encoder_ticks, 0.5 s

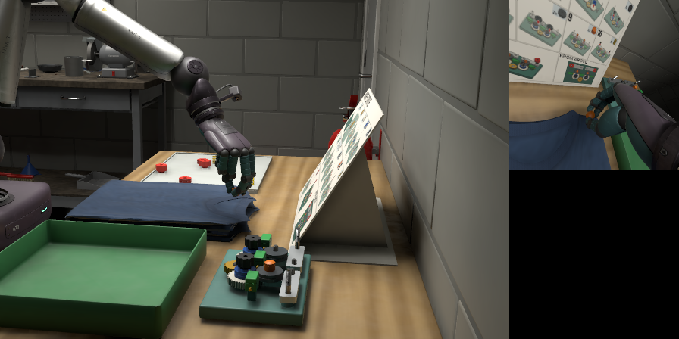R joints -27 21 -17 101 -35 38 73, 569 45 95, -1 0 -100, 80 -59 -1, 7, tips 16 36 124, 24 60 125, 6 56 125, -10 43 55, -22 42 51. Torso joints 566. Base. Camera 733 -1094 412, -11 97 -24, 99 11 2
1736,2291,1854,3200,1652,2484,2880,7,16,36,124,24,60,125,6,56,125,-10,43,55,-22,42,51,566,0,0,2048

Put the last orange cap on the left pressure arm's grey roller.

2024,2379,1918,3058,1780,2414,2584,0,16,44,121,23,55,124,6,52,123,-10,43,55,-22,42,51,566,0,0,2048
